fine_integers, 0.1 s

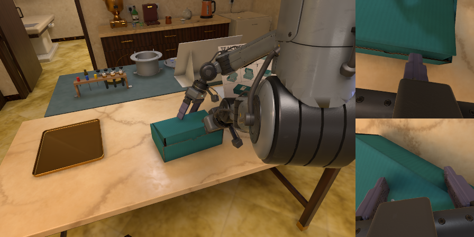R 451 -61 886, 24 42 -88, 10 -91 -41, 94. L 293 9 921, 56 -31 -76, -48 -88 0, 0. Base. Camera -32 552 1402, 54 -62 -57, -77 -63 -4
45055,-6054,88645,-26850,-637,-3526,9400,29290,888,92122,27094,-6939,9912,0,0,0,0

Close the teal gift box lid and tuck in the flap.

44763,-6192,88304,-26971,-748,-3448,9400,32965,1713,94439,28099,-7086,7888,11,3,3,-1
